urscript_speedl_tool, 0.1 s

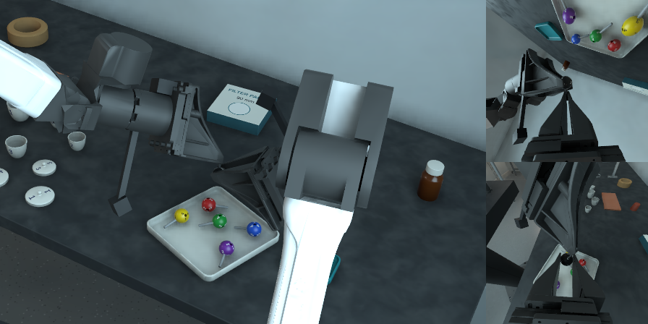R 28 724 904, -77 57 28, 41 9 91, 22. L 17 709 915, 89 36 28, -44 51 74, 3. Camera 852, 5 61 79, 100 -8 0

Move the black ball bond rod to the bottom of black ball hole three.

speedl(in_tool([0.000, 0.000, 0.000, 0.00, 0.00, 0.00]), a=5) # right
rq_move(197) # right
speedl(in_tool([0.000, 0.000, 0.000, 0.00, 0.00, 0.00]), a=5) # left
rq_move(255) # left
